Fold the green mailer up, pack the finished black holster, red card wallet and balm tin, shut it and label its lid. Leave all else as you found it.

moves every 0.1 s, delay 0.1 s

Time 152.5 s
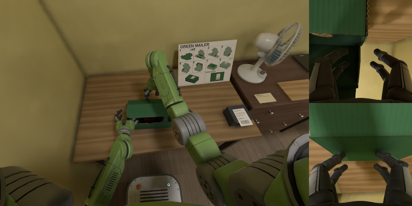C556 R503657367500600497400500493070t519457646i518543646m482543647r482457646e530610298 L462669345493539592400501493065t518542647i518461646m482462646r482537647e440635216

L505488462489499498500i500499500
L504490465484501500500
L505489470482502500500
L507485475481501500500e498498504
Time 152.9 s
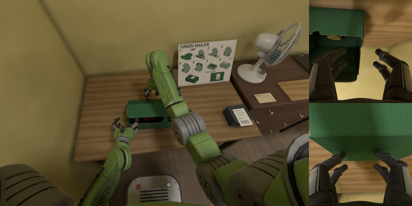C556 R503657367500600497400500493070t519457646i518542647m482543647r482457646e530610298 L464664330494553585400501492070t518543647i518457647m482457646r482542647e432628209

L510481480481500499500e505506515
Ri500500499 L513478484480500499500e512508523
R500501498 L515476488480501499500
R500501497 L516475492480501499500
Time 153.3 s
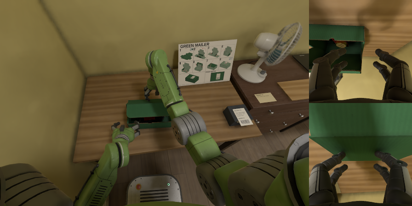C556 R503656367500600497400500493070t519457646i518543647m482543647r482457646e530610299 L467657320495574567400500493070t518543647i518457647m482457646r482543647e433628213

R501502496i500501500 L518475496480500498500
R501503495501500500500 L519477501480499498500
R500504494 L520482507480500499500
R500505494 L520489513481500499500
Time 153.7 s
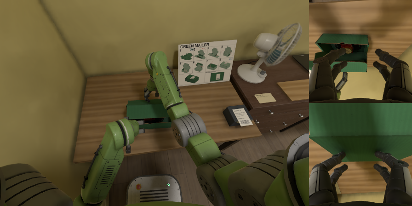C556 R503658366500600497400499493070t519457646i518542646m482543647r482457646e530611297 L474649318497590544400500493070t518543647i518457647m482457646r482543647e443627230

R501505494 L519498519481500498500
R501504495501500500500i500502501 L517504522482500498500
R500503497 L510504514489500499500
L504502504
